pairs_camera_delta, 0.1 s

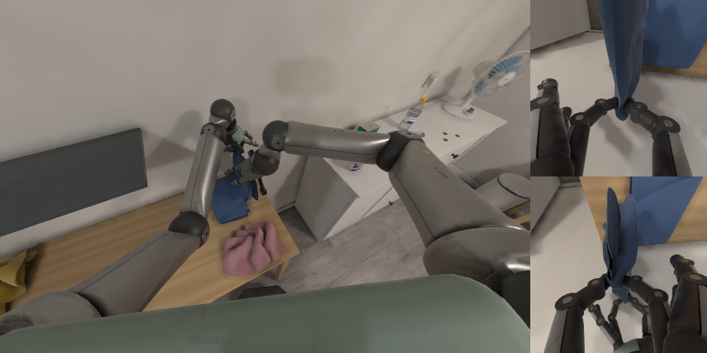R -59 -23 697, -26 8 96, -90 34 -27, 4, tips 0 -18 144, 23 78 145, 0 4 143, -23 87 141. L -124 -121 767, 3 33 94, -90 41 -12, 1, tips 0 14 143, 23 -88 141, 0 -5 145, -23 -78 145. Base. Head -6 52. Camera 769, 0 -61 -79

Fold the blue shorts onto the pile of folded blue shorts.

R: position x=+19 y=-8 z=+5 rotation rx=+0.0 ry=+0.1 rz=+0.1 grip=-4 thumb thumb_x=+0 thumb_y=+24 thumb_z=-12 index index_x=+0 index_y=+0 index_z=+0 middle middle_x=+0 middle_y=-30 middle_z=-20 ring ring_x=+0 ring_y=+0 ring_z=+0 | L: position x=+19 y=-9 z=+6 rotation rx=-0.4 ry=-0.4 rz=+0.3 grip=-1 thumb thumb_x=+0 thumb_y=-22 thumb_z=-11 index index_x=+0 index_y=-1 index_z=+0 middle middle_x=+0 middle_y=+32 middle_z=-22 ring ring_x=+0 ring_y=-1 ring_z=+0 | base forward=+0 left=+0 turn_left=+0.0 | head pan=+0.1 tilt=-0.1
